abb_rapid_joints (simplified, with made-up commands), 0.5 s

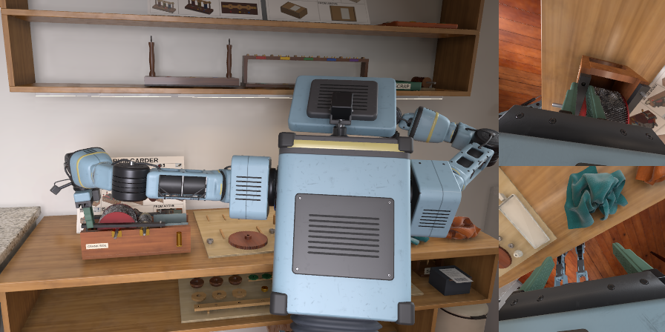R joints 138 49 -85 119 -64 102 -106, 381 -204 280, 0 0 -100, 0 -100 0, 110. L joints 101 117 -82 71 101 -92 -118, 131 783 130, 3 -10 -99, 95 30 0, 17. Torso joints 433. Base. Camera -1116 146 654, 97 9 -24, 10 -99 2
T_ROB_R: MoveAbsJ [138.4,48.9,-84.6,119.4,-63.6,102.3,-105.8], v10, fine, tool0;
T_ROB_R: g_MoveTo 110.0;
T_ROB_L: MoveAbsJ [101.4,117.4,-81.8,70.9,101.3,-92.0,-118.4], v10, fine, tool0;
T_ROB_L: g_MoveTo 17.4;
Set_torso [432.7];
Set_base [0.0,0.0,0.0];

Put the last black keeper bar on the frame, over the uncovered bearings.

T_ROB_L: MoveAbsJ [102.2,116.6,-84.4,69.3,102.8,-91.2,-119.6], v30, fine, tool0;
T_ROB_L: g_MoveTo 0.4;
